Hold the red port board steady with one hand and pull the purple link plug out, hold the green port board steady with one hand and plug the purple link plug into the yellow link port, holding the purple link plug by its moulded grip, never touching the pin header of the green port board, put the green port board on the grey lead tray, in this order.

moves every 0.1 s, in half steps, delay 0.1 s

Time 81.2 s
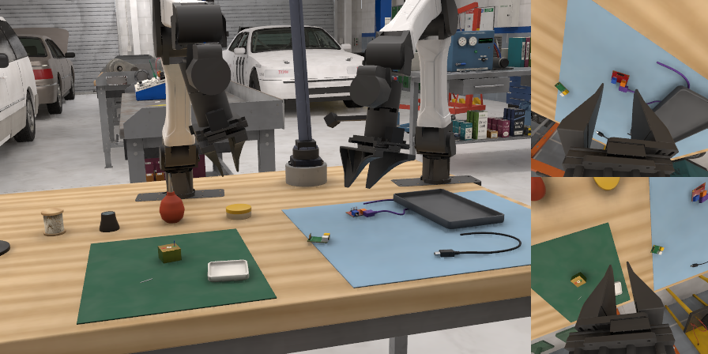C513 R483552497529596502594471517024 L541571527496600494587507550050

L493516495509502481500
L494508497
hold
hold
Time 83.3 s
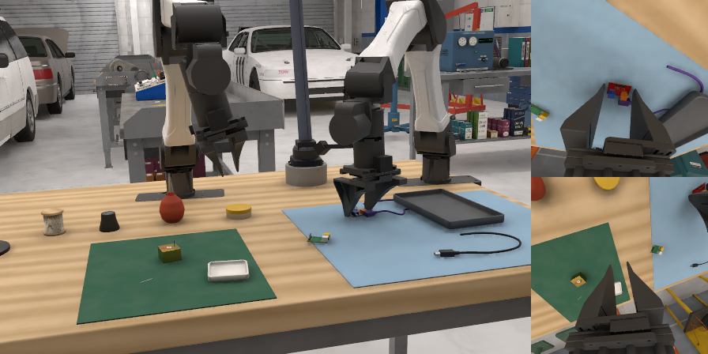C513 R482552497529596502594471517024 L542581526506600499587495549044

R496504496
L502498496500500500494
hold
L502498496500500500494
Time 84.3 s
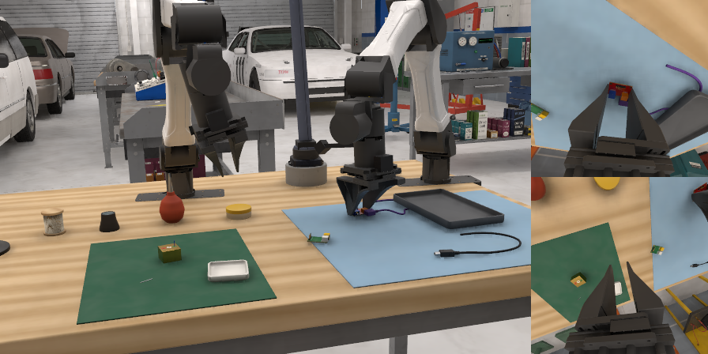C513 R484552497530595503594470517024 L542579525506600500587495549034

R556494506504496483500 L505428509485500525500
R565494506504494480500 L512428519475500541500
R568494506504494480500 L518434532467500556500
R566492508504494480500 L524436538461500570500
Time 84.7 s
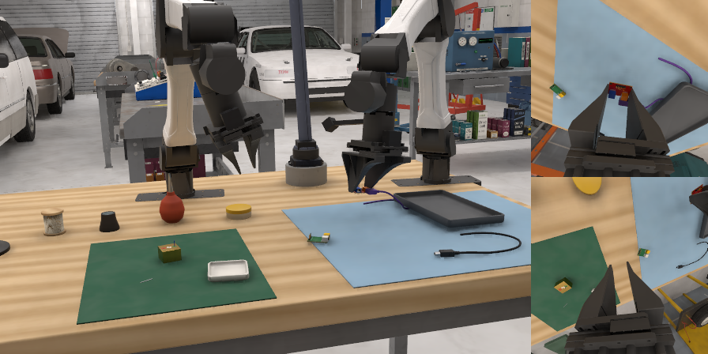C513 R493550499539592506590461520024 L543568528485598487585520548034

R566492508504494480500 L522434539456500577500
R566492510504494480500 L515424535456500577500
R566492510504494480500 L504408526457500574500
R566492510507492481500 L490382509458502567500
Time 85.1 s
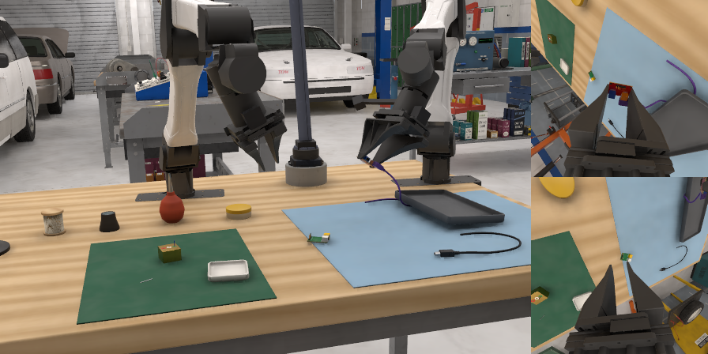C513 R503549501548587509584451522024 L546555533445576464565565539034

R568492509507492481500 L478360496463502560500
R566492510507492481500 L464356487474504545500
R565490512507492481500 L454366485486504532500
R565490512507492481500 L455370474486504515500
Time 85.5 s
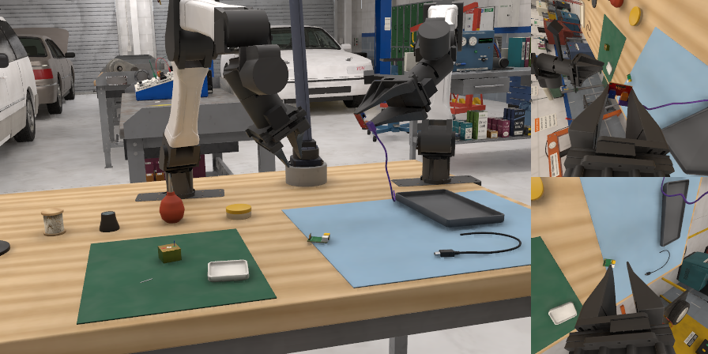C513 R514547504557580516577440524024 L540531531426550454543587526034

R565492509507492481500 L453380469481508503500
R566492510508492482500 L468422470476516489500
R565492512511490482500 L484472471469526477500
R562492512509490483500 L506528473462536464500
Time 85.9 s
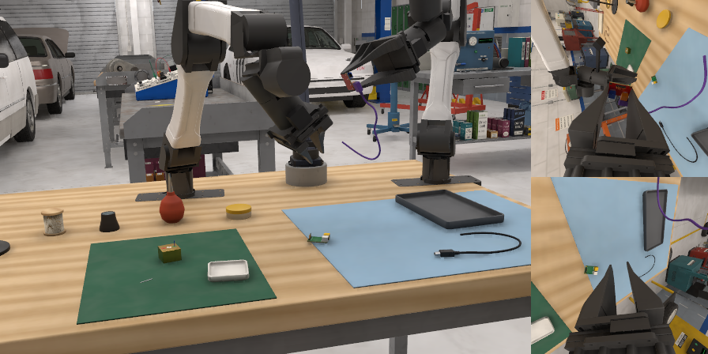C513 R523546506563574521570433525024 L536519527425547454548587511034

R557494513509492483500 L517566477455546457500
R550504517511494488500 L524584476447552453500
R542514516509496492500 L530586470440556454500
R535522512 L531590472439558456500
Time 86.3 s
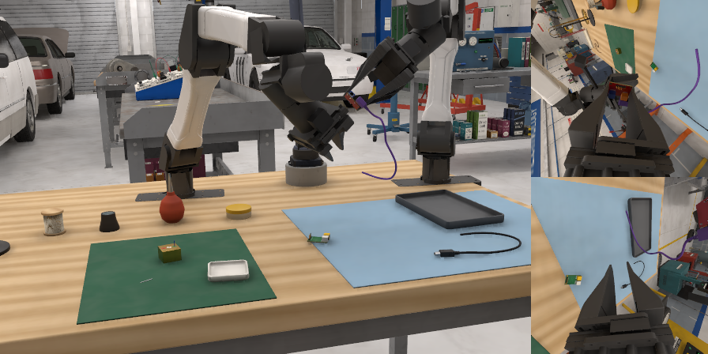C513 R531546509567569528564427524024 L539531522427555460567568470034

R528524510503498500500 L530596476441560456500
R524528511 L528602477443562457500
R521530511504500502500 L528600477445564460500
R517528509 L527592479448562463500
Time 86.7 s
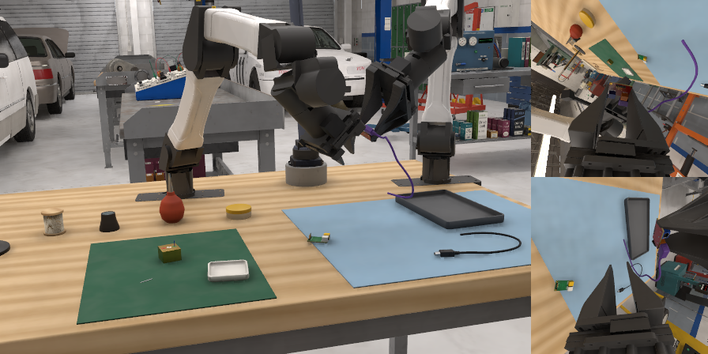C513 R535548510568568528563427525024 L544547518429561466562532428034

R511524506 L522580480453556469500
R507518505 L516564482463546477500
L512548486472532484500
L506530492485520492500
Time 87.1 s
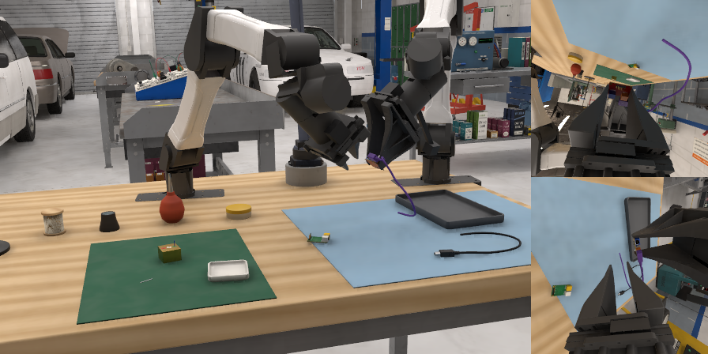C513 R536550510568568528563427524024 L548559515430566471540503409034

hold
hold
hold
hold
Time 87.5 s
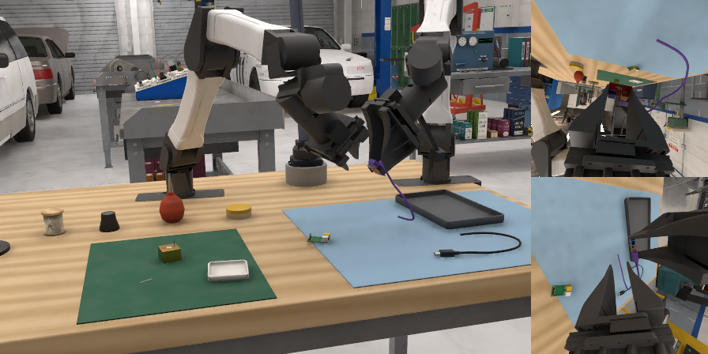C513 R536550510568568528563427524024 L548559515430566472538501408034

hold
hold
R504510504501500501500
R515498508499500496500
R529486511498502489500
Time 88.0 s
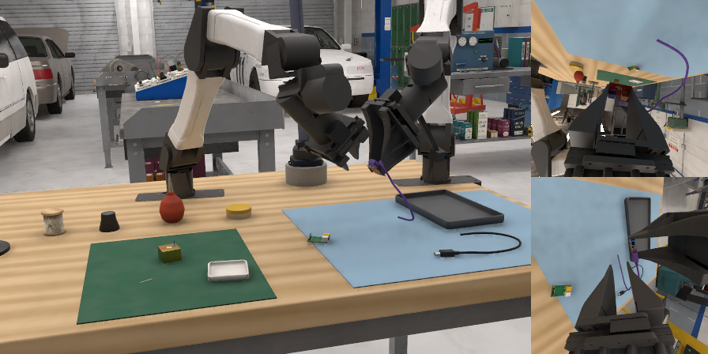C513 R537550511568568528563426524024 L548559515430566472538501408034

R542480516495502483500
R546480518494502484500
R540494515
R532510509497502494500
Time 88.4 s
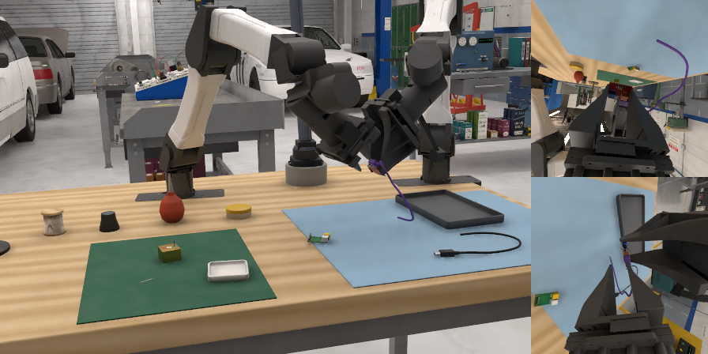C513 R544550512573564525559423525024 L548559515430566472538501408034

R521512508
R519510509
hold
L490496495496504504500
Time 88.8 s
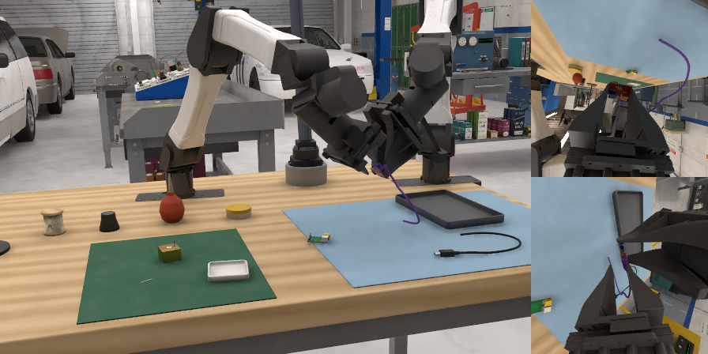C513 R546552513574563525559422523024 L549561516432568472540502408034

hold
hold
hold
R504488499497498497500
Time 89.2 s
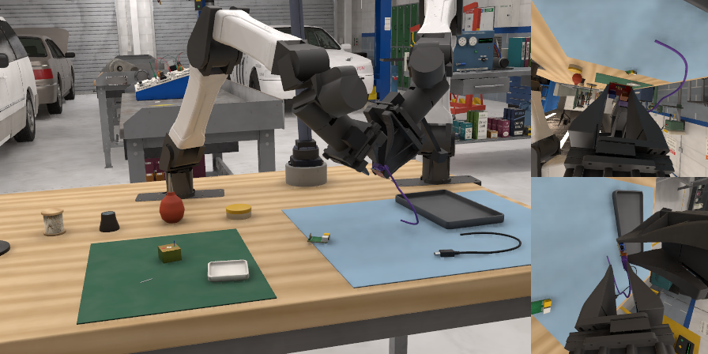C513 R546552513574563525559422523024 L549561516432568472540502408034

R502476493496496496500
R507468499495492494500
R511470506496490493500 L490496495
R511484509499492496500
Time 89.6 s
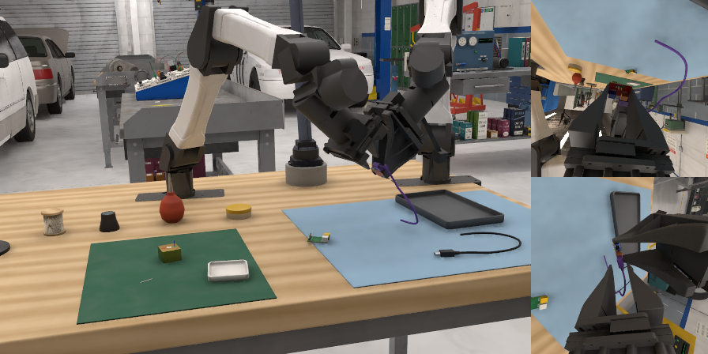C513 R546548513574562525556422527024 L549561515431567472539502408034

R507496507
hold
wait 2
R506514503503498500500
R507526502504500502500
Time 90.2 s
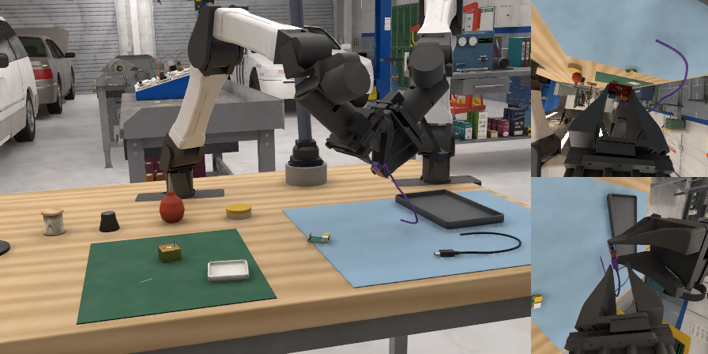C513 R547547513574562526556422528024 L549560515431567472539501408034

R511532503
R512532505503502503500
R511530506
R510528505
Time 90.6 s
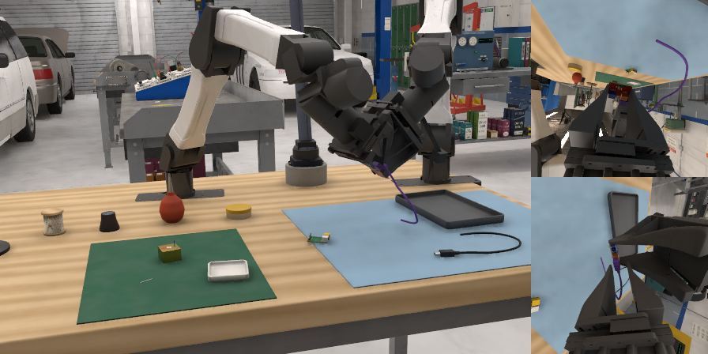C513 R548550513574562526556421527024 L549560515431567472539501408034

R507526505
hold
hold
hold
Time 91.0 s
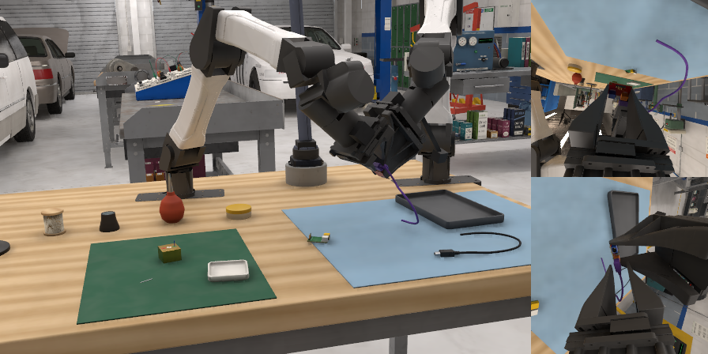C513 R549551513575562526556421527024 L549561515432567472540502408034

hold
R507522507501498501496 L496496496499502501500
R508524509503496500494 L500496494500500500500
R508524509503496500495 L499496496
R507522507 L497494494
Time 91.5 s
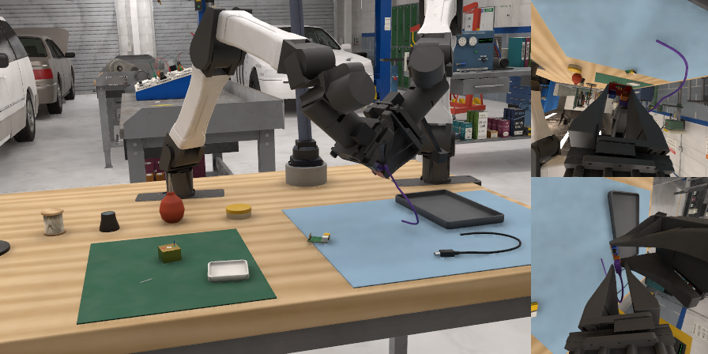C513 R549552514574561526555421527015 L550561516432568472540502408034

hold
hold
hold
R504514504503496500494
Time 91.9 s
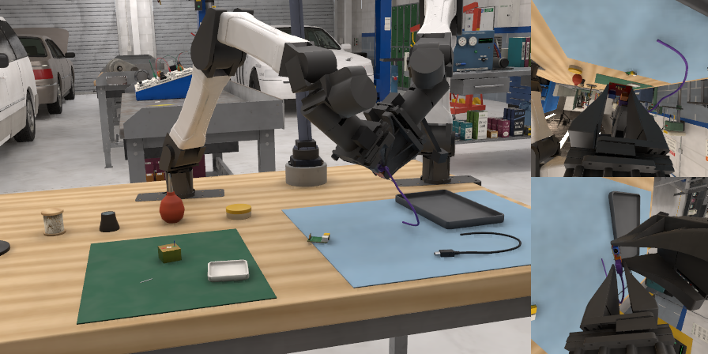C513 R549552514575561526555421527015 L550561516432568472540503408034

hold
R504512504503498500497
R504512504
R501508501501498499500 L503502497501498499500
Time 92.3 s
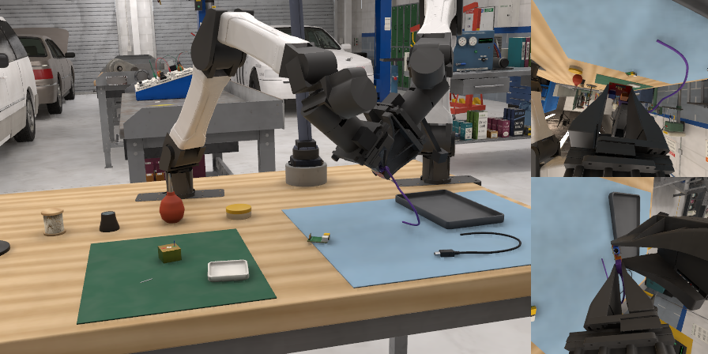C513 R549552514575561527555421527008 L550562516433569472541503409034

R497500497500500497500 L519522512510494491500
R492488491502502496500 L533540527519492485500
R485472486500504494500 L542552540527490479500
R480454481498504491500 L550562552532488476500
R474438477496506490500 L558568561537486472500
R469426474495506488500 L560570564538486471500
R463422474 L560570564
R460422474 L556566560535486473500
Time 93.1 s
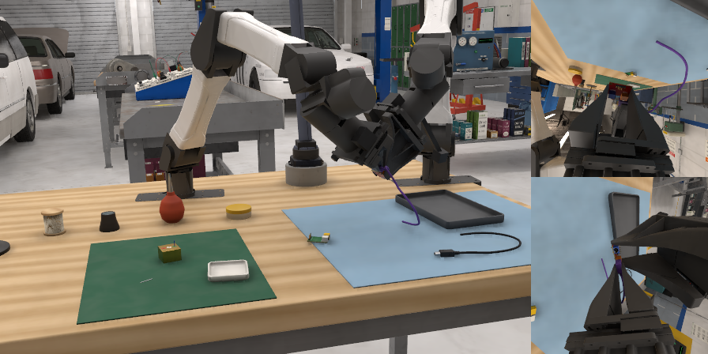C513 R546550512576560526554420526008 L553564518437573474543505410034

R470434481 L531542540525492486500
R483460499496498496500 L503504500504498499500
R491486508500494500500 L486480478490502507500
R494496511501494501500 L472464463481506515500
